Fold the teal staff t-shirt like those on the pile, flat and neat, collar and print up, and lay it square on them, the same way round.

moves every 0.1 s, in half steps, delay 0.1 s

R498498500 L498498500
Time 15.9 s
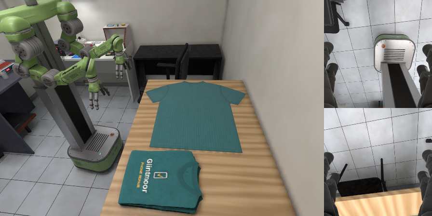C540 R390665483500600500527500596126t518426647i518574647m482574647r482426647e319628498 L413665572500600500473500404126t518574647i518426647m482426647r482574647e344629593

R498494500 L498494500
R498482502e500484500 L498482500e500484500
R498466502e500468500 L498466502e500468500
R498452500e502454500 L498452502e500454500
R498446500e502450500 L498446502e502450500
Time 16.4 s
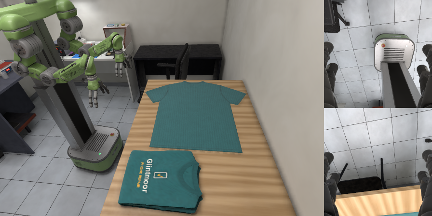C540 R390657483500600500527500596126t518426647i518574647m482574647r482426647e319622498 L413657572500600500473500404126t518574647i518426647m482426647r482574647e344622593

R498450502e500452500 L498450500e502452500
R498454502e500454500 L498452500e500454500
R498456500e500456500 L498456500e500456500
R498456500e500458500 L498456502e500456500
R498462502e500462500 L498462502e500462500
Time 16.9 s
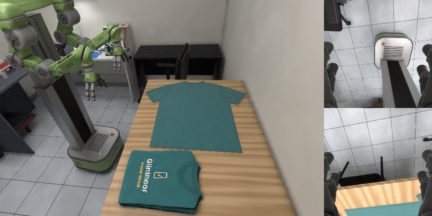C540 R390646483500600500527500596126t518426647i518574647m482574647r482426647e319609498 L413646572500600500473500404126t518574647i518426647m482426647r482574647e344610593

R498474502e498470502 L498474500e498472502
R498488500e500488500 Le500488500
Re500498500 Le500498500
hold
hold
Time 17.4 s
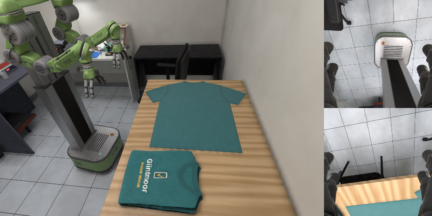C540 R390642483500600500527500596126t518426647i518574647m482574647r482426647e319605498 L413643572500600500473500404126t518574647i518426647m482426647r482574647e344606593

L498498502
hold
B504498501
B510495502
B516492503
B522490504
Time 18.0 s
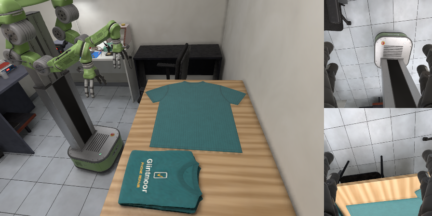C540 R392642482500600500526500597126t518426647i518574647m482574647r482426647e323605496 L414642572500600500474500403126t518574647i518426647m482426647r482574647e346606590

B528487505
B533484505
B538481506
B543480507
B548478509
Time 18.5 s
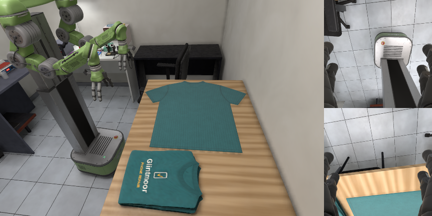C540 R408642472500600500524500597126t518426647i518574647m482574647r482426647e340605483 L429642561500600500476500403126t518574647i518426647m482426647r482574647e361606578

B551476509
B554474510
B556474510
B559473510
B561472510
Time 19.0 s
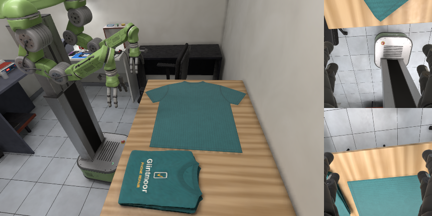C540 R435642455500600500521500598126t518426647i518574647m482574647r482426647e367605464 L453642545500600500479500402126t518574647i518426647m482426647r482574647e385606560

B561471511
B561471511
B561471511
B560472510
B558473510
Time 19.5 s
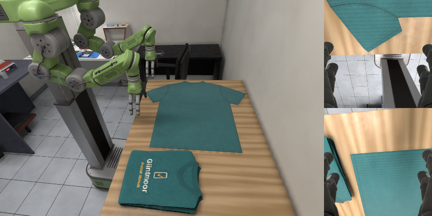C540 R467643437500600500517500599126t518426647i518574647m482574647r482426647e398605443 L481643528500600500483500401126t518574647i518426647m482426647r482574647e412606540

B556474510
B552475510
R495498503 B550476509
B546478508
B541481507
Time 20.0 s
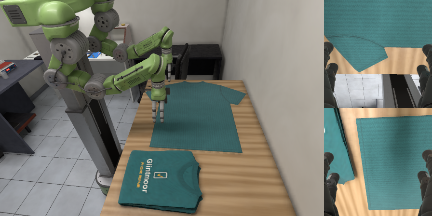C540 R495642423500600500513500599126t518426647i518574647m482574647r482426647e425605427 L506642514500600500487500401126t518574647i518426647m482426647r482574647e436606524

B536483506
L495498503 B531485505
B526488505
B520491504
B514494502
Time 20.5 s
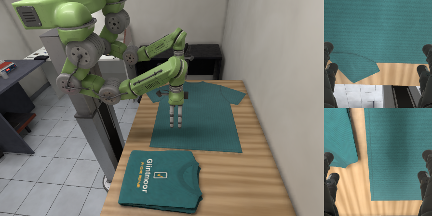C540 R513643414500600500511500599126t518426647i518574647m482574647r482426647e440605418 L521642506500600500489500401126t518574647i518426647m482426647r482574647e450606515

B507496501
hold
hold
hold
hold
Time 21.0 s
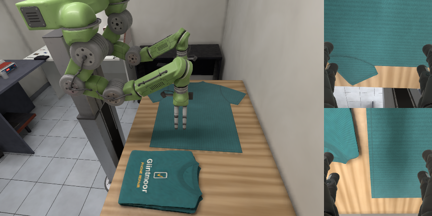C540 R515642413500600500511500599126t518426647i518574647m482574647r482426647e442605417 L523642505500600500489500401126t518574647i518426647m482426647r482574647e451606514

hold
hold
hold
hold
hold
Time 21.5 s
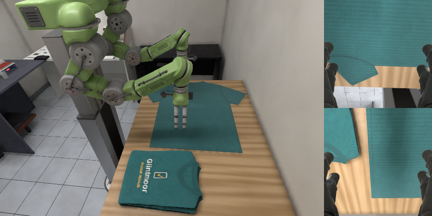C540 R515643413500600500511500599126t518426647i518574647m482574647r482426647e442605417 L524643505500600500489500401126t518574647i518426647m482426647r482574647e452606514

R492500501500508500500 L495508503500492500500t500498500i500502500m500502500r500498500
R492502501500516500500 L495518505500486500500t500492500i500508500m500508500r500492500
R490502500500520500500 L495524505500480500500t500488500i500512500m500512500r500488500
R490502498500522500500 L495526507500478500500t500489500i500511500m500511500r500489500
R488504500500524500500 L493528509500476500500t500491500i500511500m500511500r500489500
